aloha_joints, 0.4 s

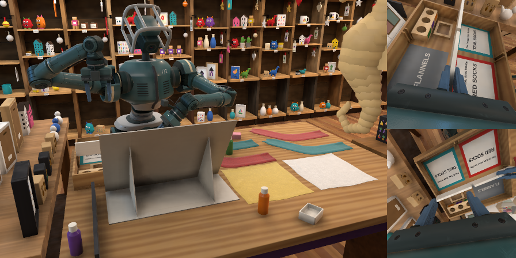R joints 129 71 -93 115 -63 115 -108, 333 -322 270, 0 0 -100, 38 93 0, 68. L joints 76 16 -78 89 -76 56 -37, 431 -136 101, -15 -74 -65, -98 20 0, 9. Torso joints 255. Base. Camera 1576 -587 560, -82 46 -33, 49 87 -1
[1.330, 0.271, -1.359, 1.548, -1.324, 0.984, -0.651, 0.09, 2.245, 1.234, -1.616, 1.999, -1.093, 2.001, -1.889, 0.62, 0.255, 0.000, 0.000, 0.000]

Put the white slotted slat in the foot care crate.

[1.315, 0.272, -1.364, 1.546, -1.329, 0.974, -0.663, 0.05, 2.246, 1.234, -1.616, 1.999, -1.092, 2.001, -1.888, 0.62, 0.255, 0.000, 0.000, 0.000]
